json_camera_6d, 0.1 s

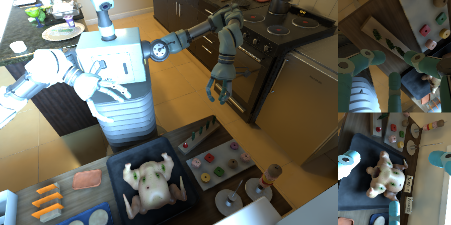R -171 -27 655, 79 52 32, 15 34 -93, 100, tips 0 -58 147, 50 29 147, -50 29 147. L 205 -56 793, -6 90 44, 43 42 -80, 30, tips 0 23 147, 20 -11 147, -20 -11 147. Base. Camera 739, -4 -68 -74
{"right": {"position": [-0.171, -0.027, 0.655], "rotation": [0.594, -0.782, -0.191, 0.150, 0.340, -0.928], "gripper": 0.100, "thumb": [0.000, -0.058, 0.147], "index": [0.050, 0.029, 0.147], "middle": [-0.050, 0.029, 0.147]}, "left": {"position": [0.205, -0.056, 0.793], "rotation": [0.902, -0.135, 0.409, 0.426, 0.422, -0.800], "gripper": 0.030, "thumb": [0.000, 0.023, 0.147], "index": [0.020, -0.011, 0.147], "middle": [-0.020, -0.011, 0.147]}, "base": [0.000, 0.000, 0.000]}

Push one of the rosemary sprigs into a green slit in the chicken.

{"right": {"position": [-0.172, -0.027, 0.655], "rotation": [0.594, -0.782, -0.191, 0.150, 0.340, -0.928], "gripper": 0.100, "thumb": [0.000, -0.059, 0.147], "index": [0.050, 0.029, 0.147], "middle": [-0.051, 0.029, 0.146]}, "left": {"position": [0.213, -0.039, 0.819], "rotation": [0.788, -0.240, 0.568, 0.612, 0.410, -0.676], "gripper": 0.030, "thumb": [0.000, 0.023, 0.147], "index": [0.020, -0.012, 0.147], "middle": [-0.020, -0.011, 0.146]}, "base": [0.000, 0.000, -0.001]}
